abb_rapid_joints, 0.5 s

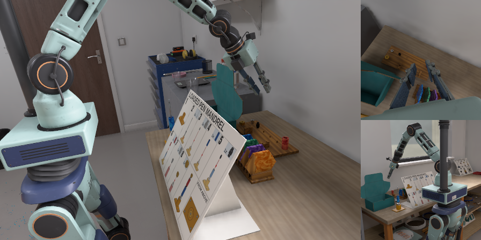R joints -20 36 -25 97 44 21 107, 700 27 243, 55 4 -83, 54 -78 32, 32. Torso joints 442. Base. Camera 237 -737 501, 18 90 -39, 97 -23 -9
MoveAbsJ [-20.3,35.9,-25.0,96.9,44.0,20.8,107.2], vmax, fine, tool0;
g_MoveTo 31.9;
Set_torso [441.9];
Set_base [0.0,0.0,0.0];

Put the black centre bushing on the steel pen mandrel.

MoveAbsJ [-1.9,55.3,-8.5,71.6,49.5,37.7,87.0], vmax, fine, tool0;
